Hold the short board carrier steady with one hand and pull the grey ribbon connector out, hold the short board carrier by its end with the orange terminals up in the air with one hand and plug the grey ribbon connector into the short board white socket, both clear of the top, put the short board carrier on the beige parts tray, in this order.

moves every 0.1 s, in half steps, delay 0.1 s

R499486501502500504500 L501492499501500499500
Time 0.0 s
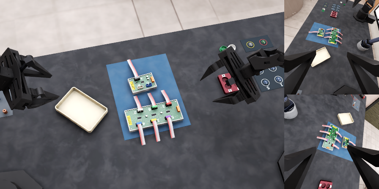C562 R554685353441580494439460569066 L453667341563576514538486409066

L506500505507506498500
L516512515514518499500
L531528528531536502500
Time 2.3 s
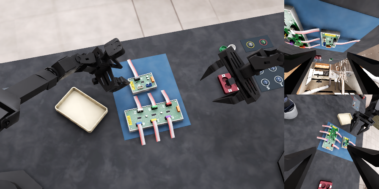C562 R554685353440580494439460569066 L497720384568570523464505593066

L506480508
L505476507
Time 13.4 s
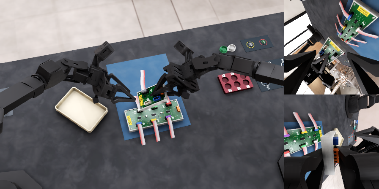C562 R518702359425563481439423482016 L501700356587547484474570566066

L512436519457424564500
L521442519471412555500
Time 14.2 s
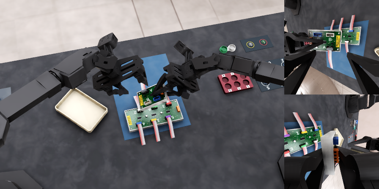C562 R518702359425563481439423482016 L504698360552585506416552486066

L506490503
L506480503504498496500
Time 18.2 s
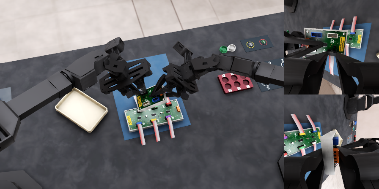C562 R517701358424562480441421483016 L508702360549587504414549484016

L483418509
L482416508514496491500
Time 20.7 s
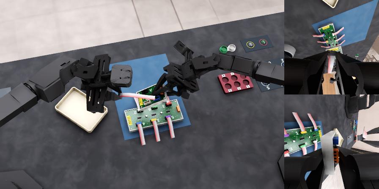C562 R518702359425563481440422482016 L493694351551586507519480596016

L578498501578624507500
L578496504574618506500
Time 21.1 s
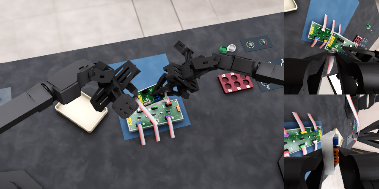C562 R518702359425563481440422482016 L503696350551586507574452548016

L541504503533550500500
L527504500518528498500
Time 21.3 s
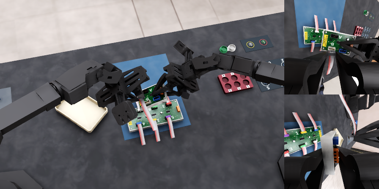C562 R518702359425563481440422482016 L507697350551586507582449525016

L517500499
hold
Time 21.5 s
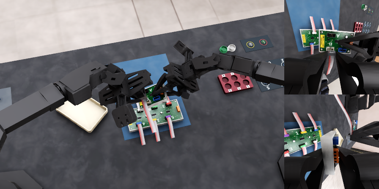C562 R518702359425563481440422482016 L509698350551586506584448517016

L507484501
L504476501504500496500
L504474501
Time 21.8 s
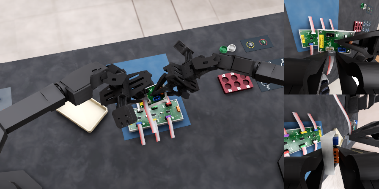C562 R518702359425563481440422482016 L509698350551586506584448516016

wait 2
L507486504506498500500
L510498504506498503500
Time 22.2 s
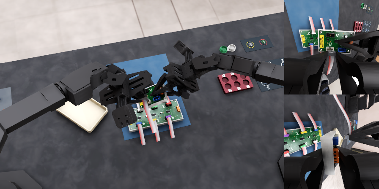C562 R518702359425563481440422482016 L509698350551586507584448516016

L512504505506498503500
L513508507
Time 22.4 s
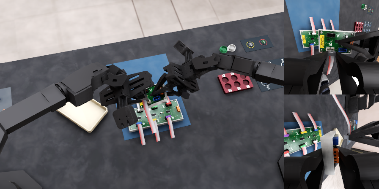C562 R518702359425563481440422482016 L509699350550586508585450516016

L512504505503500500500
L510502504
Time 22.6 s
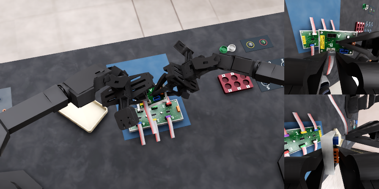C562 R518702359425563481440422482016 L509700350549587508585450516016

L507502504500500500500
L507502504
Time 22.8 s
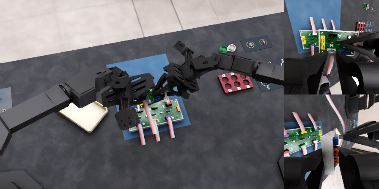C562 R518702359425563481440422482016 L509701350548587508586451516016

hold
hold
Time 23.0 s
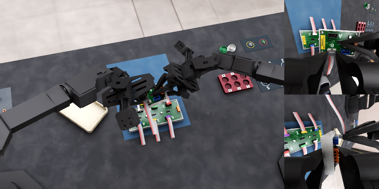C562 R518702359425563481440422482016 L510701350548587508586451516016

L506490503
L504482501503500497500
hold
L504480501
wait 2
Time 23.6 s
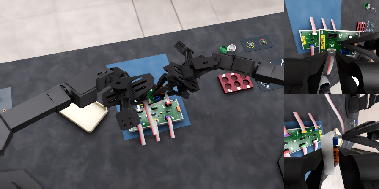C562 R518702359425563481440422482016 L510702350548587508586451516016

L507494501501500496500
L510506501
L514516502501500493500
L520522502501498493500
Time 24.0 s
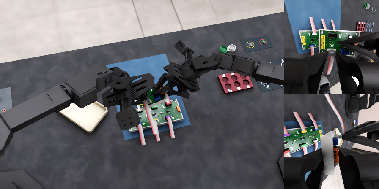C562 R518702360425563481439423482016 L510702351549587508586451516016

L521528501502498491500
L524532498502498491500
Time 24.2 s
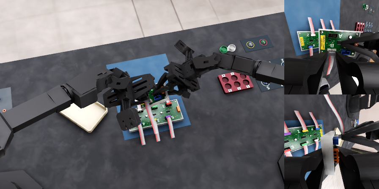C562 R519703360425564482439423481016 L511703351550586509585449516016

L525536496502500491500
L527538495501500493500
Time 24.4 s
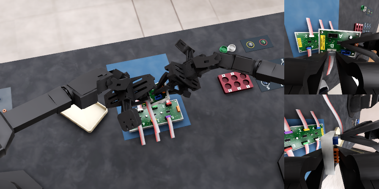C562 R519703361426565482439424480016 L512704352552584511583447516016

L527536492500502494500
L525532491500502494500
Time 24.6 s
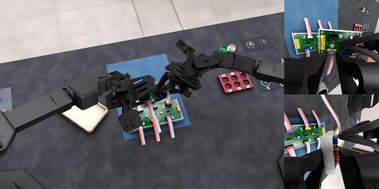C562 R520704362426565482438424479017 L513706353554583512582445515016

L522528488498502496500
L518520487
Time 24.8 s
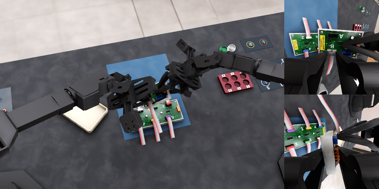C562 R520704362426565483438425479017 L514707353555582513581443515016

L515508487497502497500
L515500487500502497500
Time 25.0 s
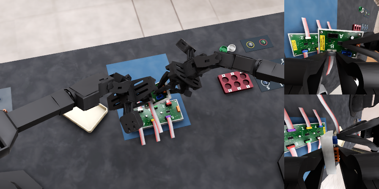C562 R521704362427566483438425479018 L514707353556582513581443515016

L515496487
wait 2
L509480487
L504464487
L497450486500504500500
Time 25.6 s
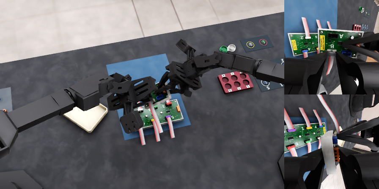C562 R520704362427566482438425479018 L514707353556582513581443515016

L490438488500504503500
L488434492502504504500
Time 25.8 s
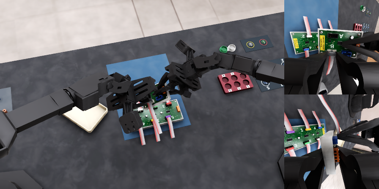C562 R520704361426565482438424480016 L513706352554583511582445516016

L488434495
L493438499
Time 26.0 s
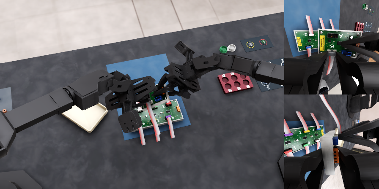C562 R519704360426564481439423482016 L512705351551585509584448516016

L496442502507500495500
L500454503
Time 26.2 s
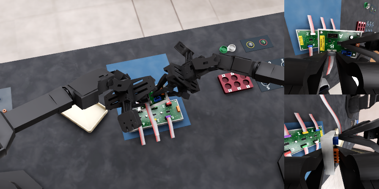C562 R518703359425563480439423483016 L511704350550586508585449516016

L502464504505500494500
hold
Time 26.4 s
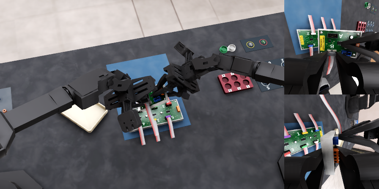C562 R518703359425563480439423483016 L511704350549587508585450516016

hold
L502466504505500494540
L503466503505500494540
L503466503505500494540
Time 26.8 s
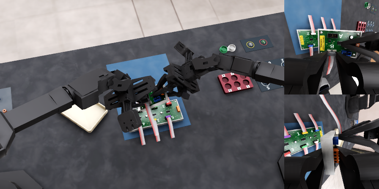C562 R518703359425563480439423483016 L511704350549587508585450516018

L503466503505500494539
hold
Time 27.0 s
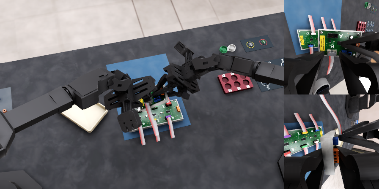C562 R518703359425563480439423483016 L511704350549587508585450516036

hold
hold
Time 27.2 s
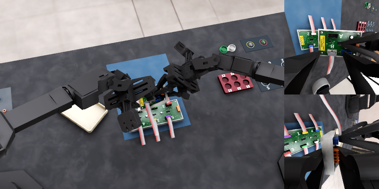C562 R518703359425563480439423483016 L511704350549587508585450516054

L504466504
L503464503
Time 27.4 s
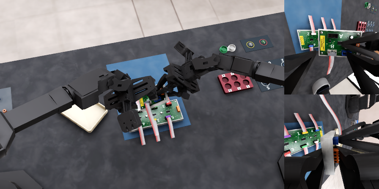C562 R518703359425563480439423483016 L511704350549587508585450516066

L499460501505500491500
L493454499
L489448498504500490500
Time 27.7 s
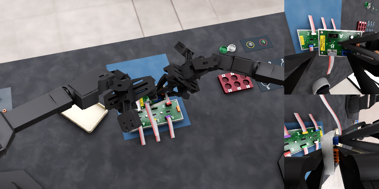C562 R518703359425563480439423483016 L511704350549587508585450516066

L481446496500496489500
L474448495487490482500
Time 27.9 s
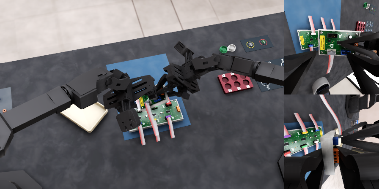C562 R518703359425563480439423483016 L510703350550586508585449516066

L469452496474482476500
L463458499455472466500
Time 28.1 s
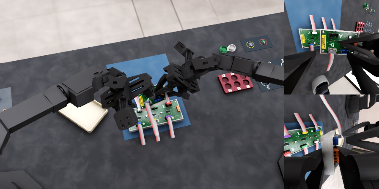C562 R518703359425563480439423483016 L509701350552585505583448520066

L460462502440460459500
L462466506429450450500
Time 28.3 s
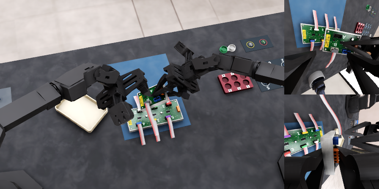C562 R518703359425563480439423483016 L506701350558581499577446533066

L465470508423442448500
L472484512422434449500
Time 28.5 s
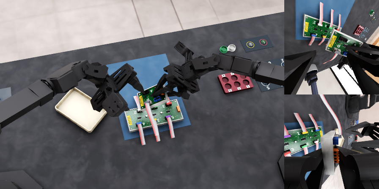C562 R518703359425563480439423483016 L503701350568573491565446554066

L482498516420430451500
L499506516423426454500
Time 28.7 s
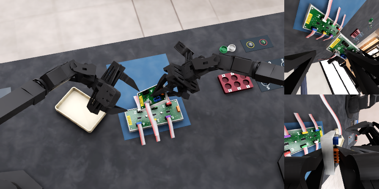C562 R518703359425563480439423483016 L501701351578562489547453575066

L513508518427422455500
L522514518433424460500
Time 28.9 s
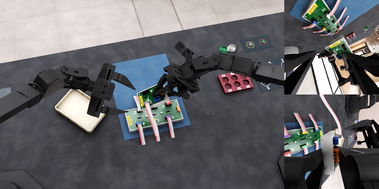C562 R518703359425563480439423483016 L501701352587549494526465590066

L525514515441432467500
L523514510454446474500
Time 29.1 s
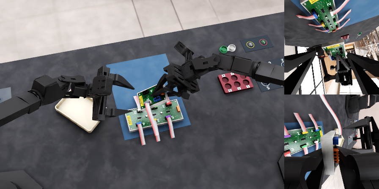C562 R518703359425563480439423483016 L503702353592539504504480598066

L517512508465460482500
L510508504480474489500
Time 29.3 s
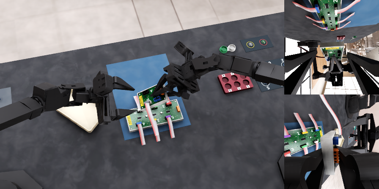C562 R518703359425563480439423483016 L505703354593534513489493599066

L504502501
L503490500498494496500
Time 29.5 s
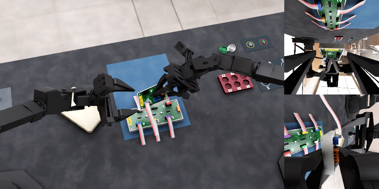C562 R518703359425563480439423483016 L505704355593532518482499598066

L503480500503498494500
L503478500
